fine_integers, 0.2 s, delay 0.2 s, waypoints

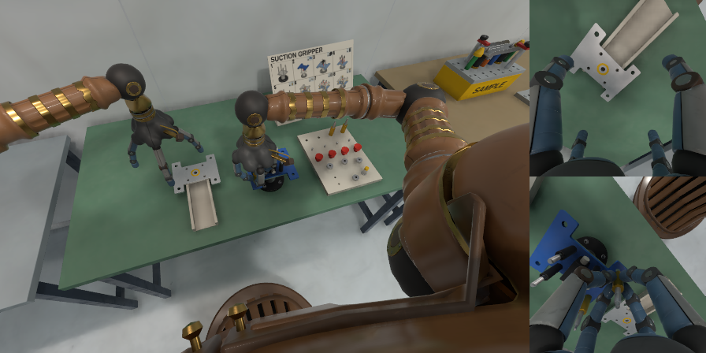R 508 -147 138, 0 0 -100, 6 100 0, 14, tips 0 -17 178, 18 0 178, 0 17 177, -16 0 178. L 679 114 162, 0 0 -100, -100 6 0, 195, tips 0 110 179, 110 0 179, 0 -110 179, -110 0 179. Camera 104 -26 769, 52 -20 -83, -35 -94 0
50847,-14744,13818,-924,-31394,1,1435,0,-1672,17765,1762,-13,17769,17,1722,17732,-1602,30,17788,67877,11355,16246,21581,-22826,9,19540,0,11033,17924,10951,9,17910,5,-10989,17905,-10959,48,17894

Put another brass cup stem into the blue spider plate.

50820,-14819,13759,-920,-31393,-2,34,0,-432,17047,-90,-25,16670,15,100,16727,395,-74,16585,67855,11308,16263,21625,-22821,-9,19540,0,11011,17921,10926,69,17926,5,-10983,17931,-10939,48,17900
